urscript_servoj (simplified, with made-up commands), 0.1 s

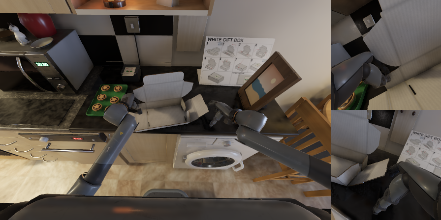R joints -2 73 -34 121 22 -21 68, 515 -232 46, 16 41 -90, 97 8 21, 96, tips 17 -11 122, 29 105 124, 6 105 124, -13 40 67. L joints -2 19 -23 115 -10 -52 48, 574 168 57, 37 -20 -91, -93 -18 -33, 0, tips 17 -40 123, 24 -53 125, 6 -53 124, -14 -43 56. Torso joints 757. Base. Head 1 52. Camera 124 1 590, 61 1 -79, 1 -100 0
right: servoj([-0.0280, 1.2803, -0.5919, 2.1181, 0.3880, -0.3707, 1.1927])
right: rq_move(0)
right: set_thumb([0.017, -0.011, 0.122])
right: set_index([0.029, 0.105, 0.124])
right: set_middle([0.006, 0.105, 0.124])
right: set_ring([-0.013, 0.040, 0.067])
left: servoj([-0.0407, 0.3249, -0.3997, 2.0099, -0.1769, -0.9149, 0.8357])
left: rq_move(255)
left: set_thumb([0.017, -0.040, 0.123])
left: set_index([0.024, -0.053, 0.125])
left: set_middle([0.006, -0.053, 0.124])
left: set_ring([-0.014, -0.043, 0.056])
set_torso([0.757])
set_base([0.000, 0.000, 0.0000])
set_head([0.0141, 0.9140])

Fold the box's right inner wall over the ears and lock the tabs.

right: servoj([-0.1871, 1.0565, -0.4879, 2.1785, 0.0824, -0.4237, 1.2253])
right: set_thumb([0.017, -0.011, 0.123])
right: set_index([0.029, 0.104, 0.124])
left: servoj([-0.0395, 0.3233, -0.4029, 2.0003, -0.1800, -0.9130, 0.8358])
left: set_thumb([0.021, -0.068, 0.110])
left: set_index([0.022, -0.032, 0.115])
left: set_middle([0.006, -0.041, 0.118])
left: set_ring([-0.013, -0.043, 0.056])
set_torso([0.755])
set_base([0.000, 0.000, -0.0003])
